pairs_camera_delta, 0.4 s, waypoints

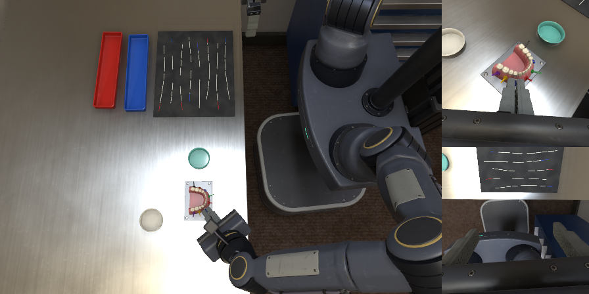R 56 -297 685, 0 29 96, -10 -95 29, 110. L -31 167 808, -40 -34 85, 78 -61 13, 2. Camera 860, 0 -29 -96

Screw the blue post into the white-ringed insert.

R: position x=+0 y=+0 z=+0 rotation rx=+0.0 ry=-0.1 rz=+0.0 | L: position x=+0 y=+0 z=+0 rotation rx=-20.4 ry=-17.6 rz=+43.5 grip=+1
